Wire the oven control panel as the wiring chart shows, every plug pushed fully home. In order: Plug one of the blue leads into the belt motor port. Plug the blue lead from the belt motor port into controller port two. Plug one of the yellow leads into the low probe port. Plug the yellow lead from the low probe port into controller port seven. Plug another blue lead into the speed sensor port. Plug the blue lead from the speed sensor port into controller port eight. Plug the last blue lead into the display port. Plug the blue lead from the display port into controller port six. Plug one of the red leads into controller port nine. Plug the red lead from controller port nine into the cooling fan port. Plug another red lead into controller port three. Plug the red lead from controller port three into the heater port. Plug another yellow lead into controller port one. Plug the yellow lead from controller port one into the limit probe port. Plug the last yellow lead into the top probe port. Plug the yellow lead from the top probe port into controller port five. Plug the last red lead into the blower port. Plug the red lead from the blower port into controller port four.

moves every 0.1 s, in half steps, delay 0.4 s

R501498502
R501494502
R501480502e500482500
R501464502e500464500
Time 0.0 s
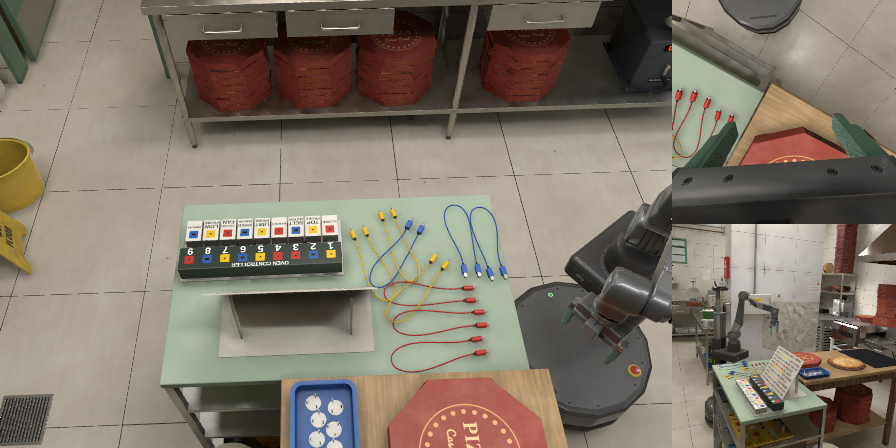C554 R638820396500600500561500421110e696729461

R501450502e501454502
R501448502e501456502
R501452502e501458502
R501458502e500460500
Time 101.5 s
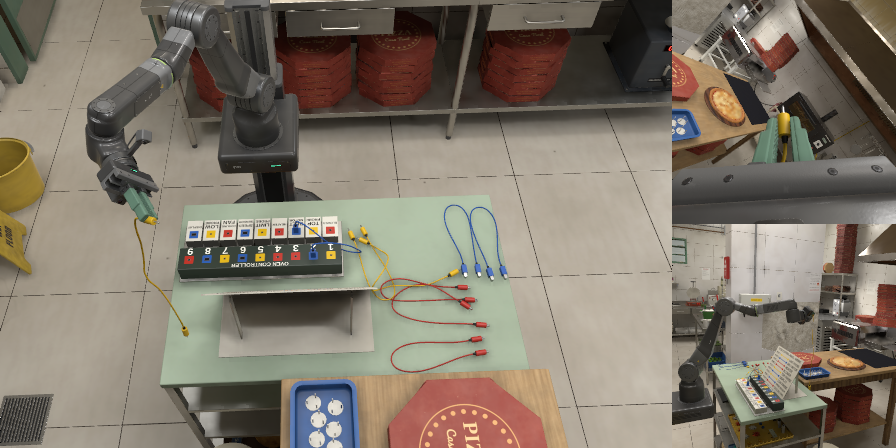C554 R407735419554503416456416468014e411723556

hold
hold
hold
hold
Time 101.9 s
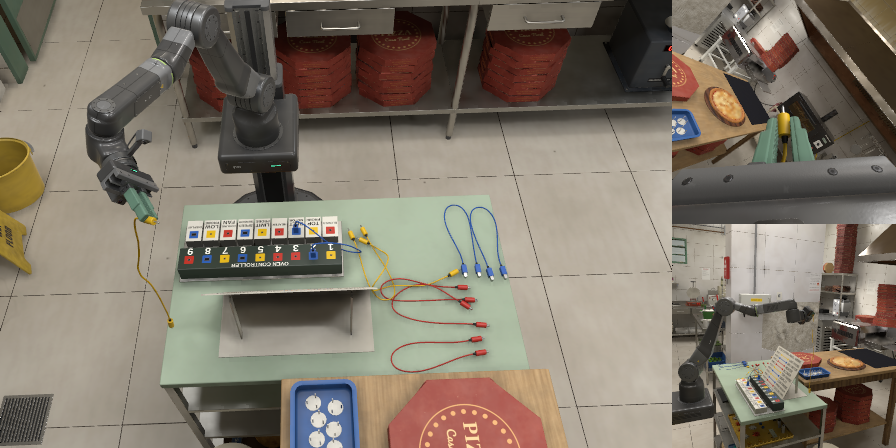C554 R407735419554503416456416468014e411723556

hold
hold
hold
hold
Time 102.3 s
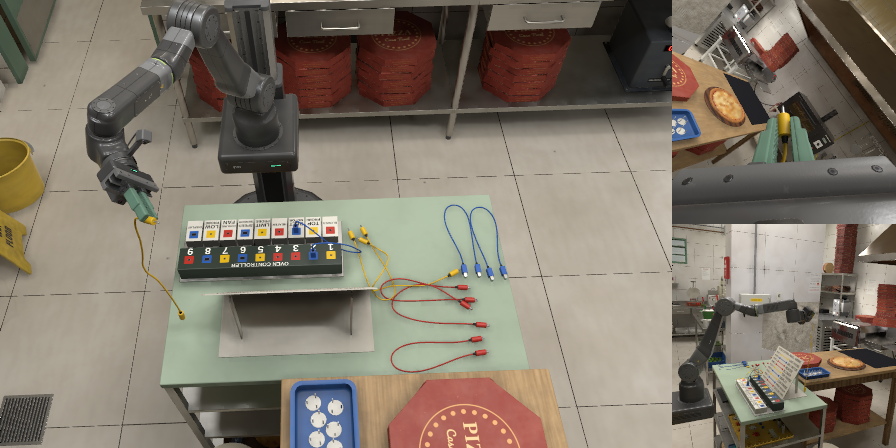C554 R407735419554503416456416468014e411723556

hold
hold
hold
hold
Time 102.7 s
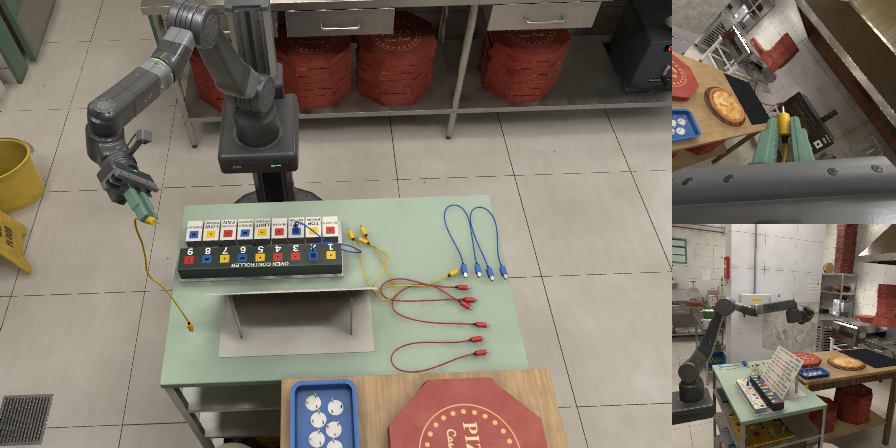C554 R407735419554503416456416468014e411723556

hold
hold
hold
hold
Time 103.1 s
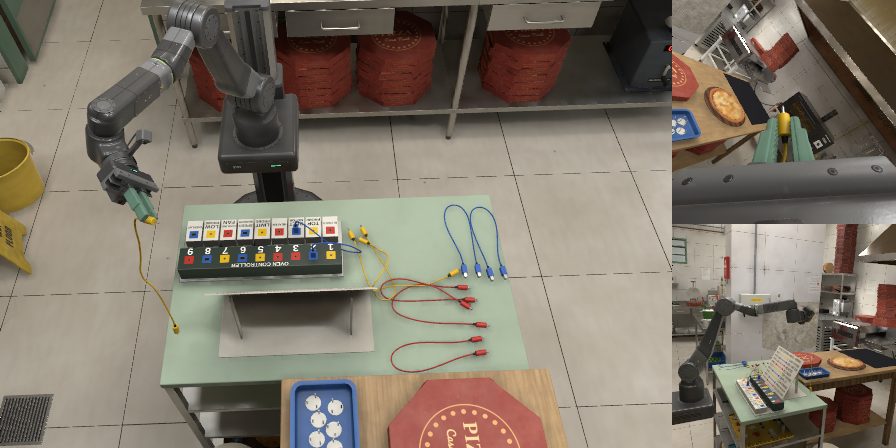C554 R407735419554503416456416468014e411723556

hold
hold
hold
hold
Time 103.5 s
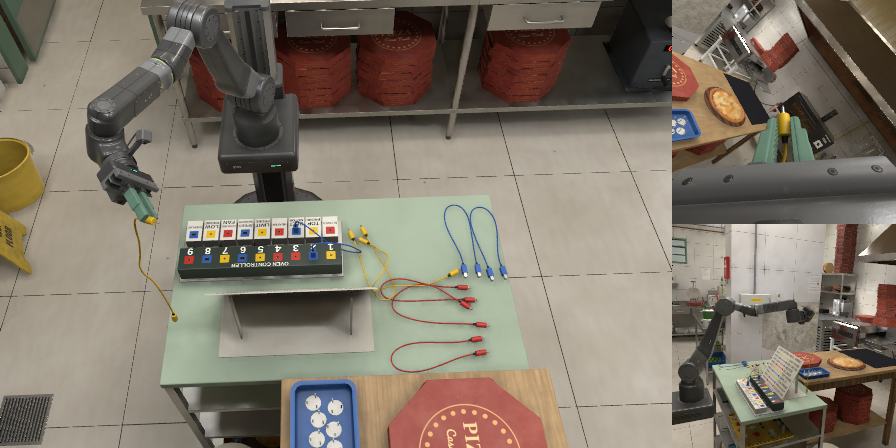C554 R407735419554503416456416468014e411723556

hold
hold
hold
hold
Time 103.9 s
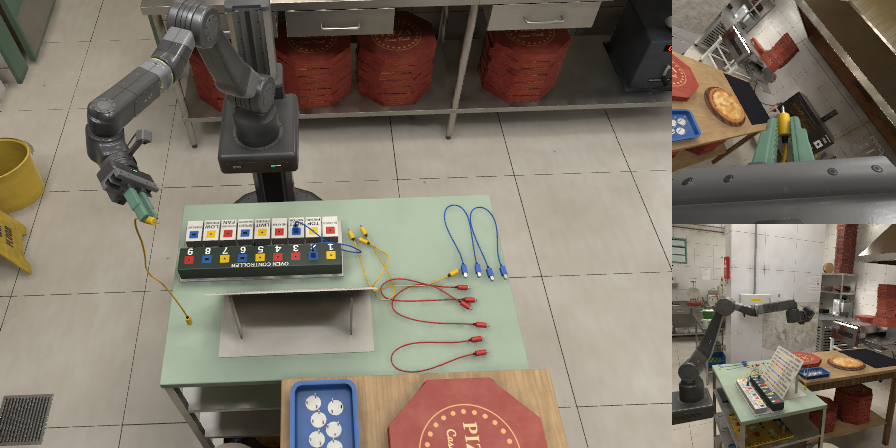C554 R407735419554503416456416468014e411723556

hold
hold
hold
hold
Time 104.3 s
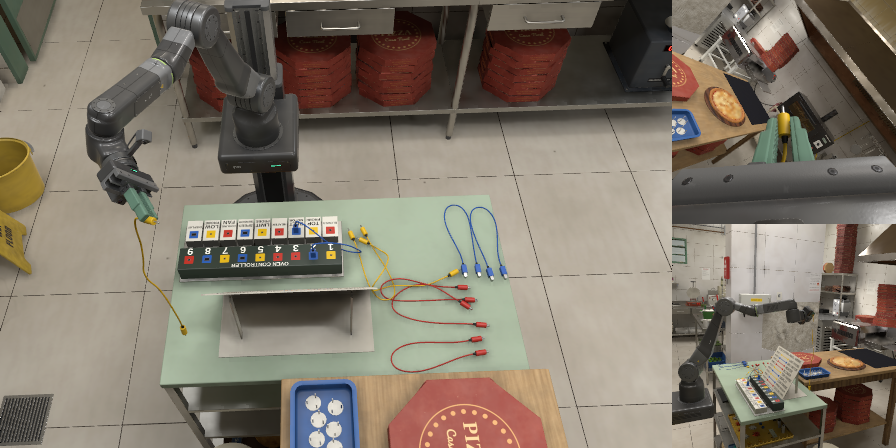C554 R407735419554503416456416468014e411723556

hold
hold
hold
hold
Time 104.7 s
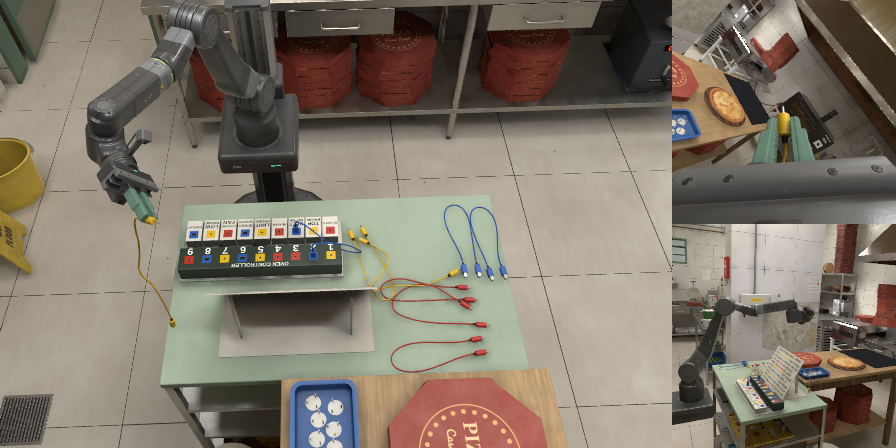C554 R407735419554503416456416468014e411723556

hold
hold
hold
hold
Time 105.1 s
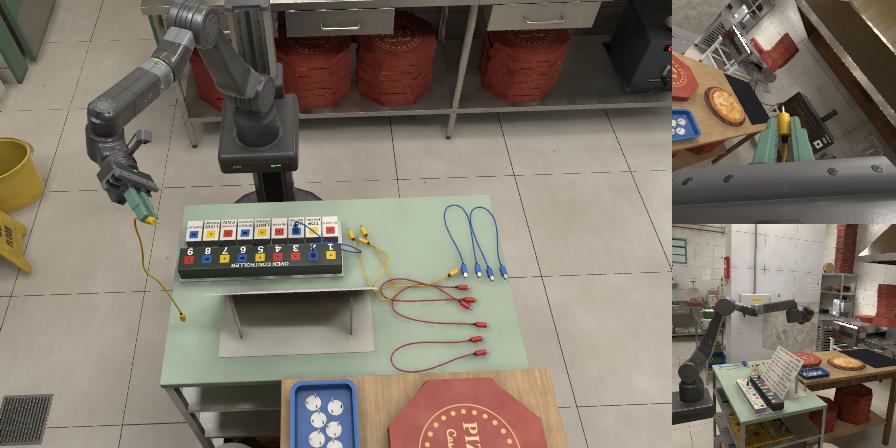C554 R407735419554503416456416468014e411723556

hold
hold
hold
hold
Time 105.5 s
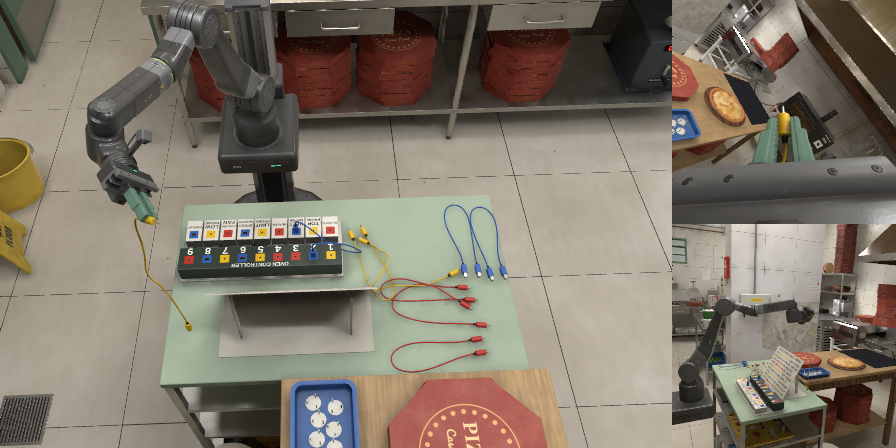C554 R407735419554503416456416468014e411723556

hold
hold
hold
hold
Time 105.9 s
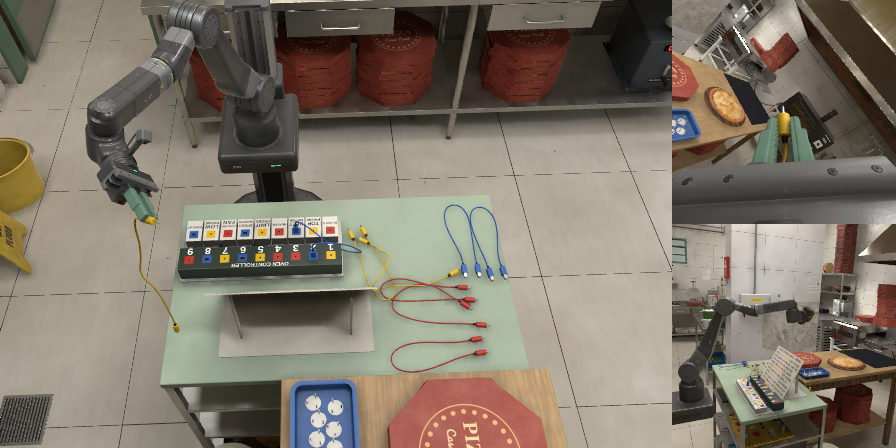C554 R407735419554503416456416468014e411723556

hold
hold
hold
hold
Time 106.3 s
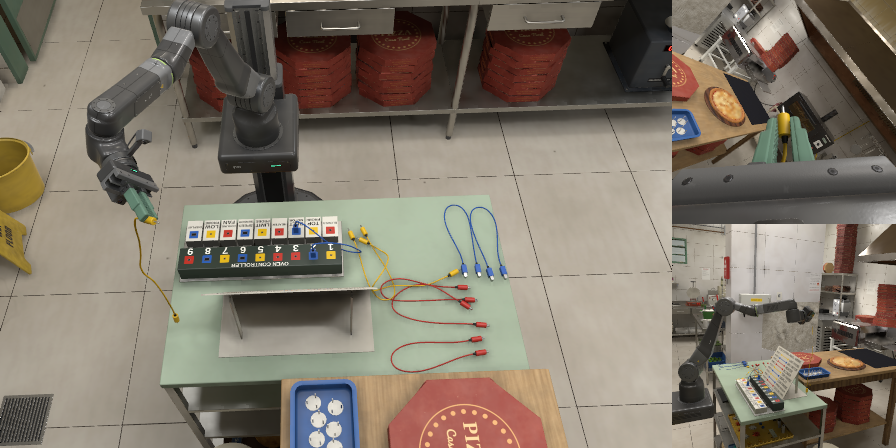C554 R407735419554503416456416468014e411723556

hold
hold
hold
hold
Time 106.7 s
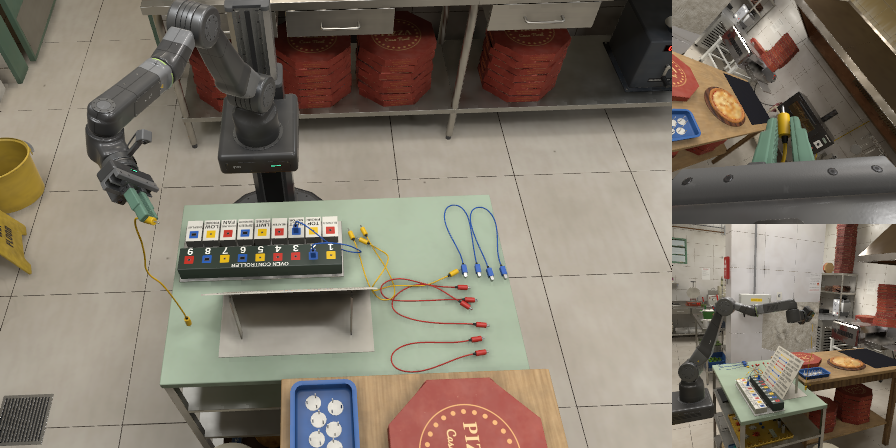C554 R407735419554503416456416468014e411723556

hold
hold
hold
hold
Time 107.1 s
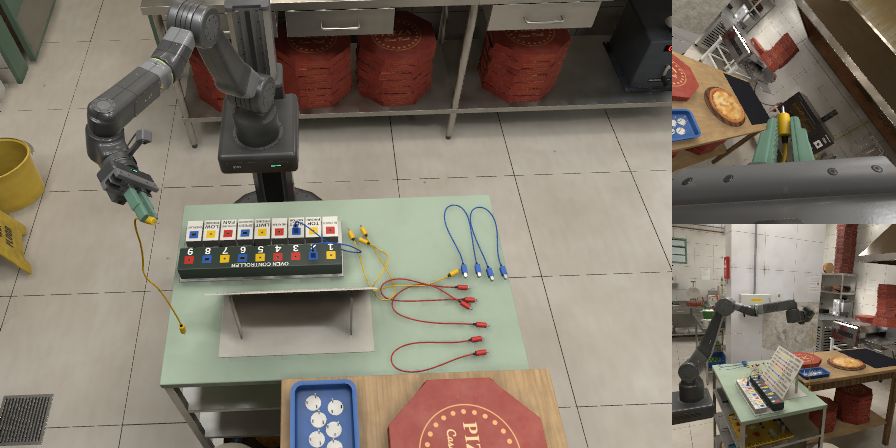C554 R407735419554503416456416468014e411723556

hold
hold
hold
hold
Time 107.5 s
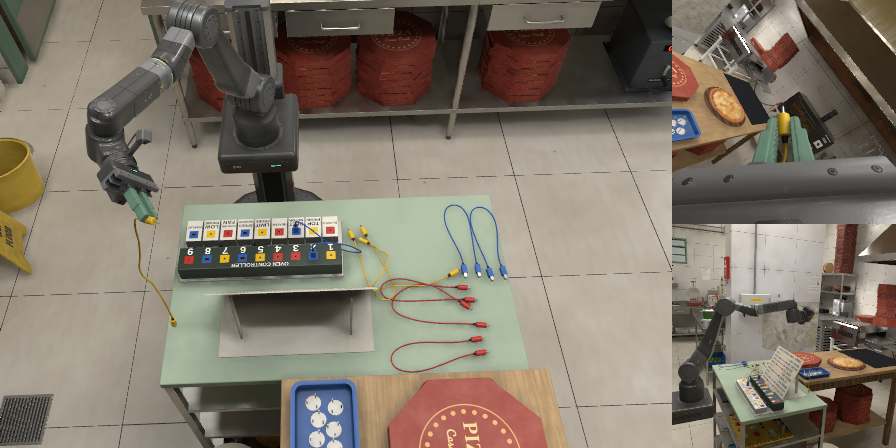C554 R407735419554503416456416468014e411723556

hold
hold
hold
R503498485
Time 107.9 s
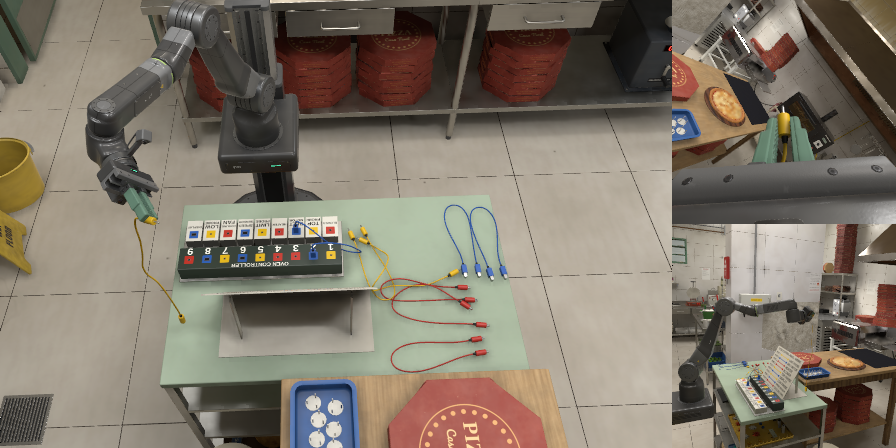C554 R407735419554503416456416468014e411723556

R504500470501498502500
R505520465505494504500
R505538472508490509500
R506556485509486516500
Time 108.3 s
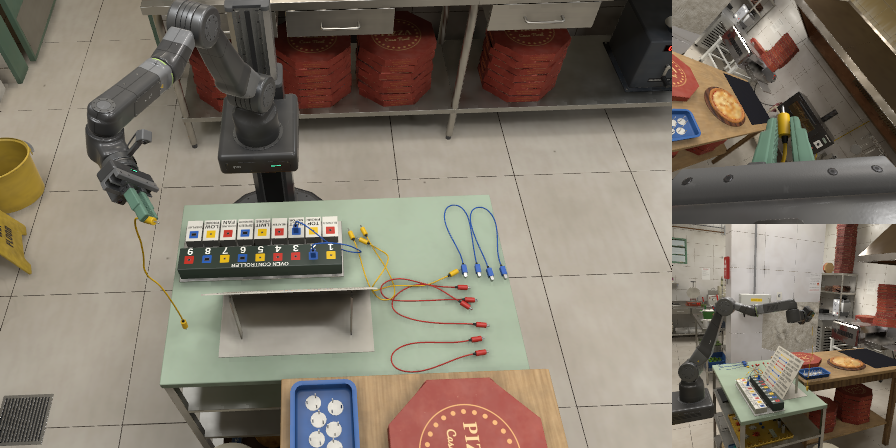C554 R407735419554503416456416468014e411723556

R504568500507484521500
R503580514499484531500
R504590523490484540500
R503606526492484543500
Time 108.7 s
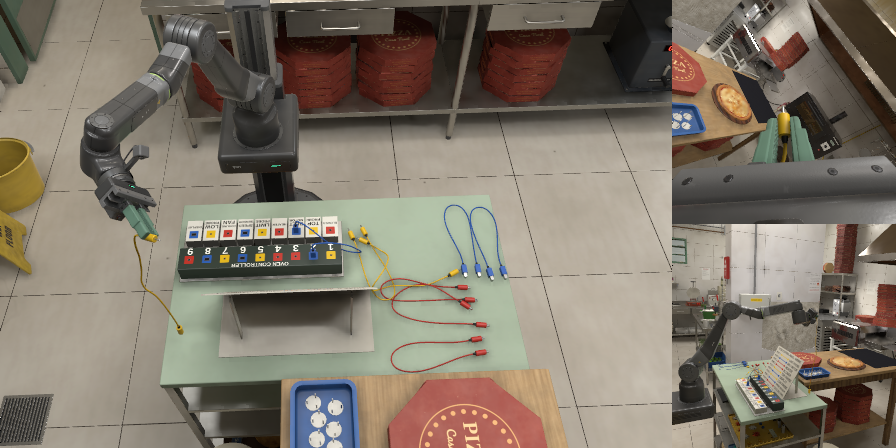C554 R407741412559510420462416462014e409728548

R503616526495484544500
R503612533494484542500
R499600547494484542500
R497588573491484542500
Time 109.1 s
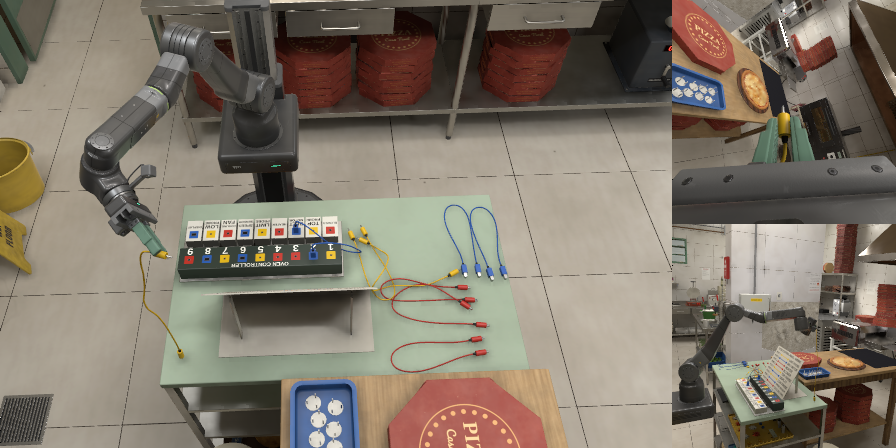C554 R408759414563524426488409461014e408730544

R495582597489482541500
R493576610487482542500
R492574612485482543500
R493572614482480542500
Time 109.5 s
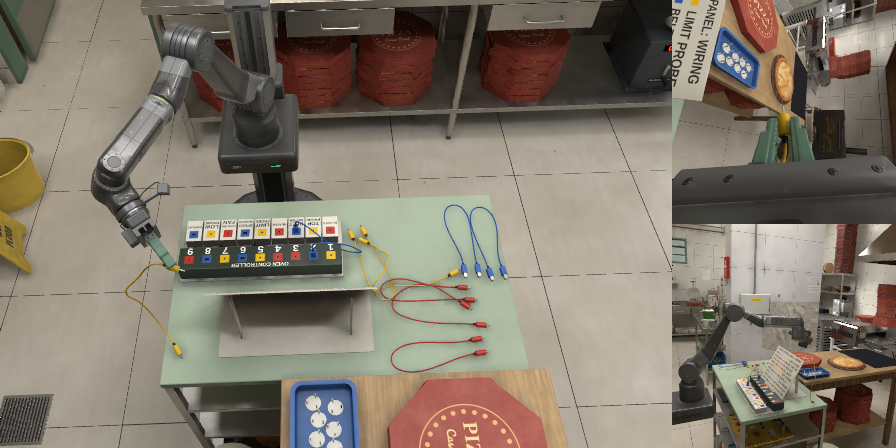C554 R408783422562540432522409465014e408730544

R492568615482478542500
R490564616482480542500
R491564618482480542500
R489564619483482544500
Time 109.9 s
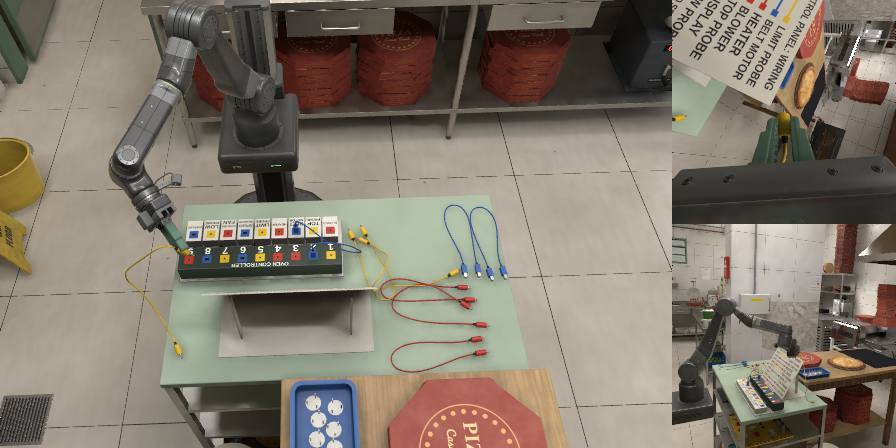C554 R406800445556551435553417480014e411723555

R488564617484482546500
R489568614486482545500
R489576607489482545500
R491584594494482542500
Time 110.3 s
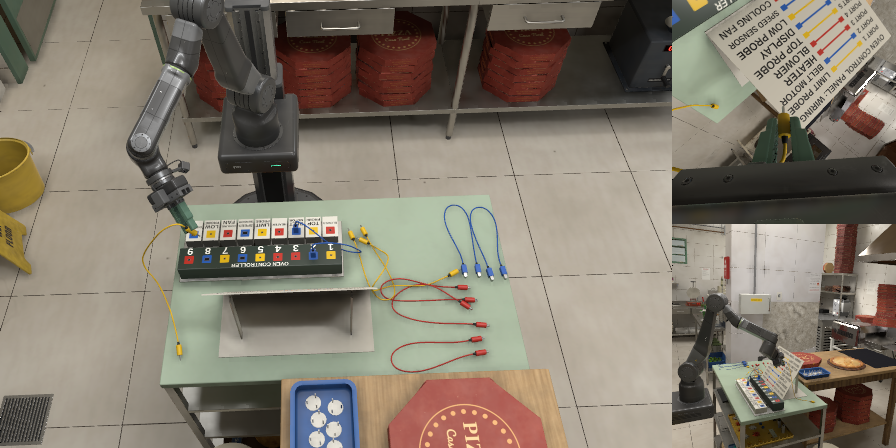C554 R404814470548559435577436500014e413718567

R492590580499482539500
R492594560503482537500
R493592541505482534500
R496584525507484528500
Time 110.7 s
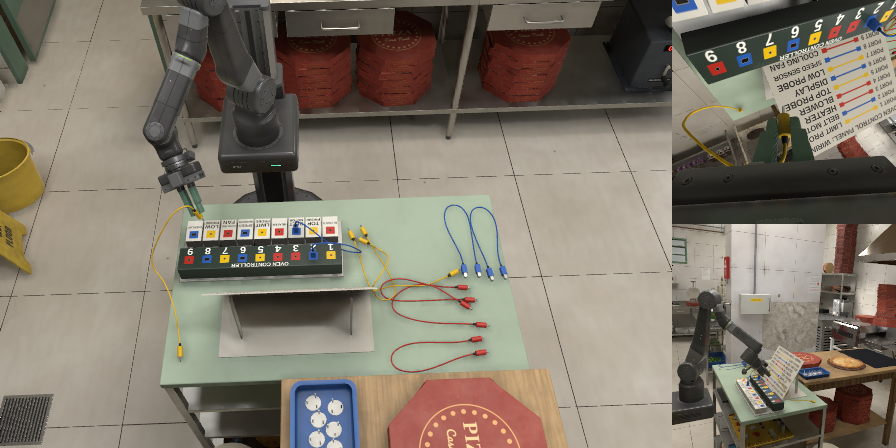C554 R402830494536567435593466516014e415714577

R497574515507488524500
R498562508506494519500
R498548505506500515500
R499526503504502507500
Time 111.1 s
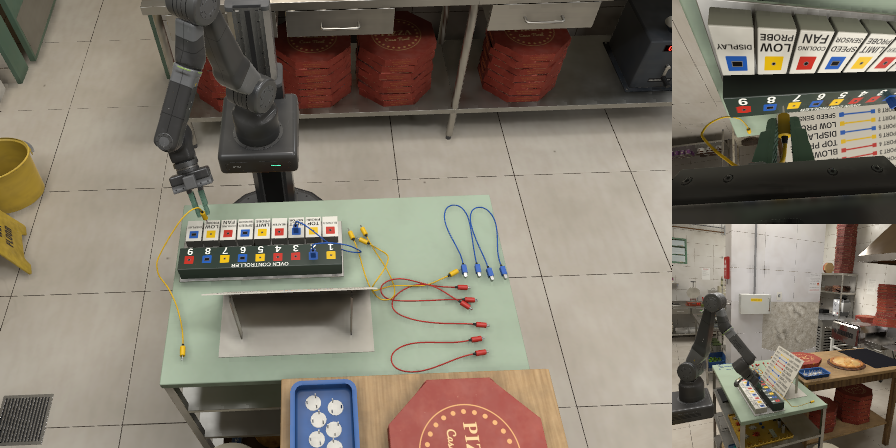C554 R400850505526576440595490528014e410717570

hold
hold
hold
hold
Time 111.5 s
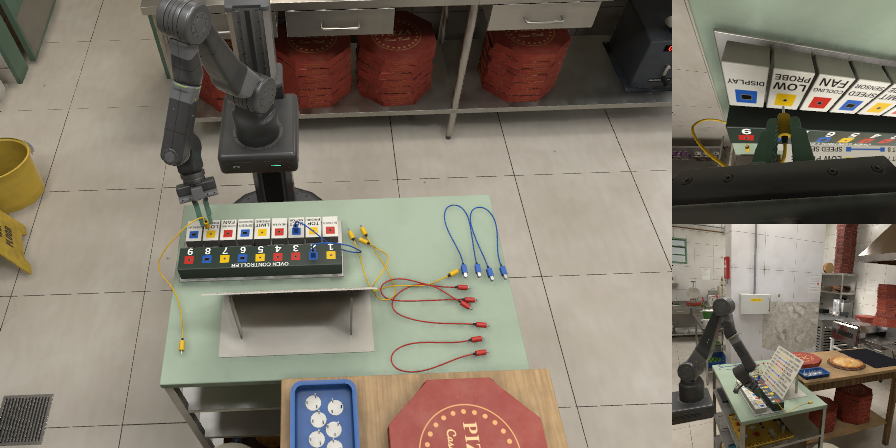C554 R400862507518582445595500531014e405722559

hold
R503498501
R504498500
R504500500
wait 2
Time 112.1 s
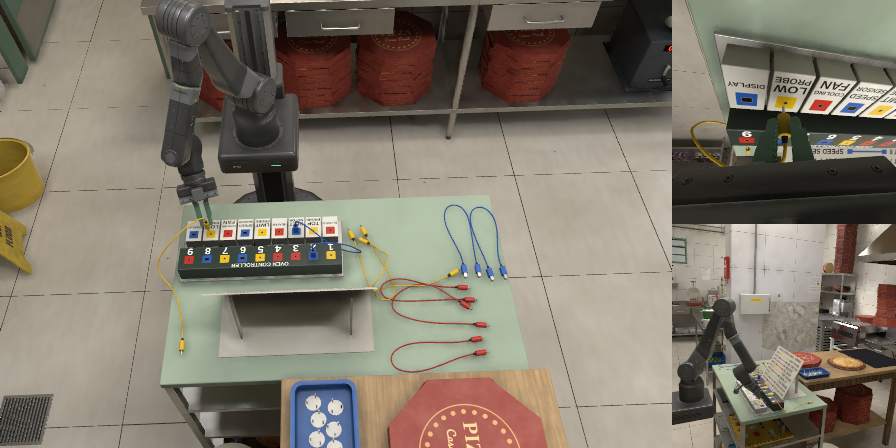C554 R400862507518582445595500531014e405723559

hold
R503500498
R506502494
R506504494500502500500
R503506498
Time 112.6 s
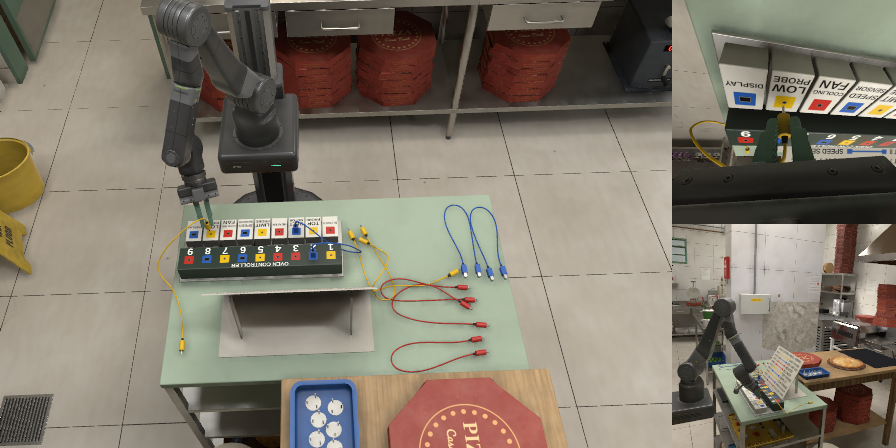C554 R400862507518582445595500531014e405723558

R503506501
R503506501
R501508502
R501510502
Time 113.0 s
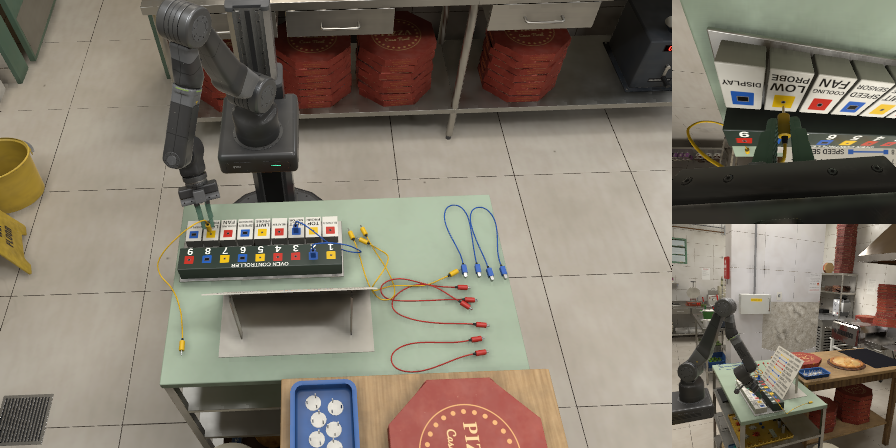C554 R401863506517582445595500530014e405723557

R501510502
R502510499
R502514499
R502514499
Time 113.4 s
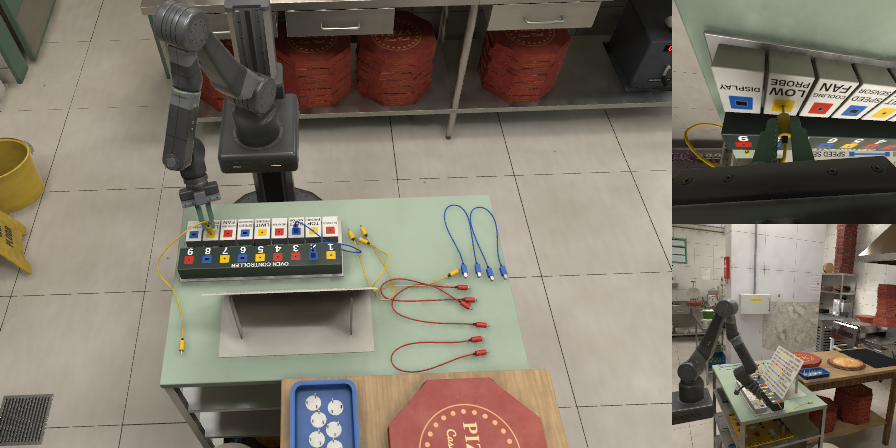C554 R401865506517582445595500530014e404725556

R502514499
R502518499
R502520499
R502518499
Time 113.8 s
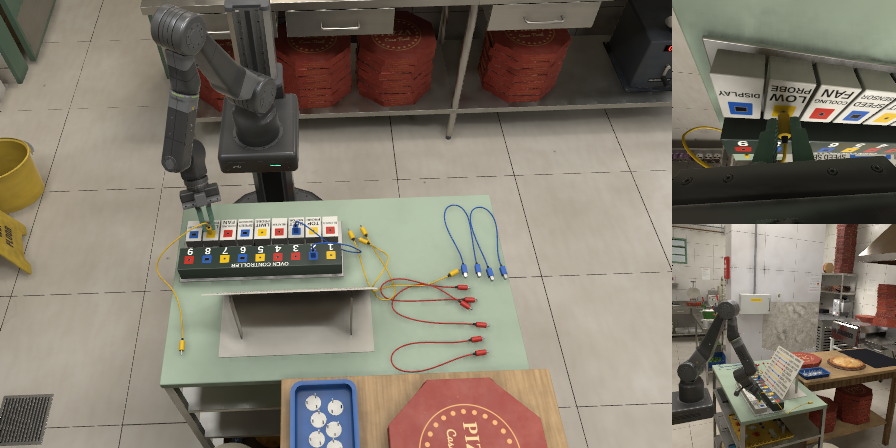C554 R401867506517582445595500530014e402726554

R502500499
hold
hold
hold
